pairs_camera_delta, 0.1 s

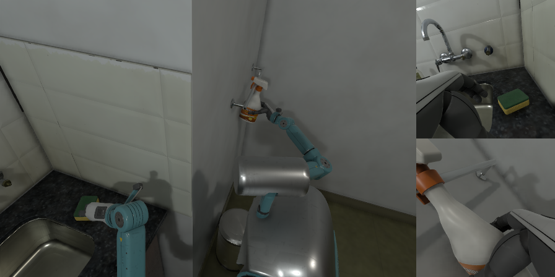R 246 -178 1393, -98 -8 17, 19 -67 72, 88, tips 15 -5 124, 21 98 126, 4 98 126. L -341 243 799, -20 35 92, 98 13 16, 79, tips 15 0 124, 21 -94 125, 4 -94 125. Camera 1692, 4 -78 -63

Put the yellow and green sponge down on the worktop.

R: position x=+24 y=+3 z=-3 grip=-1 thumb thumb_x=+0 thumb_y=+0 thumb_z=+0 index index_x=+0 index_y=+0 index_z=+0 middle middle_x=+0 middle_y=+0 middle_z=+0 | L: position x=+0 y=+0 z=+0 grip=-1 thumb thumb_x=+0 thumb_y=+0 thumb_z=+0 index index_x=+0 index_y=-1 index_z=+0 middle middle_x=+0 middle_y=+0 middle_z=+0
